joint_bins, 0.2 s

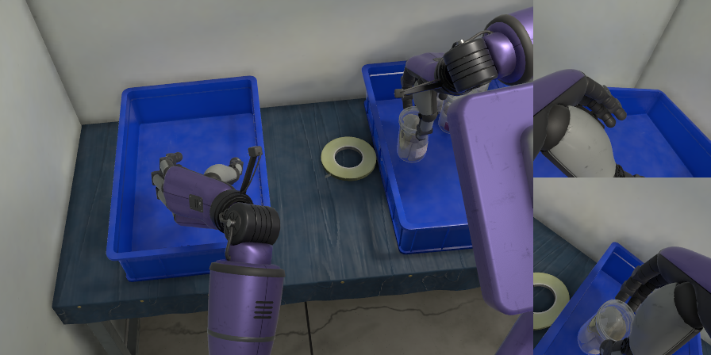R joints 107 73 -100 137 56 -99 106, 601 -514 924, 0 0 -100, 71 -70 0, 74, tips 26 33 217, 37 135 220, 7 132 219, -22 128 213, -48 132 191. L joints 46 6 -46 101 -5 -72 109, 915 -78 926, 49 -68 -54, -81 -59 0, 115, tips 26 -11 217, 37 -152 219, 6 -153 219, -21 -153 213, -48 -157 191. Torso joints 377. Camera 157 472 2017, 44 -44 -78, -76 -65 -6

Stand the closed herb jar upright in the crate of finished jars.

124 131 126 131 120 131 131 89 128 128 128 128 128 128 128 128 128 128 128 128 128 128 128 128 128 128 128 128 128 128 175 128 128 128 128 128 128 128 128 128 128 128 128 128 128 128 128
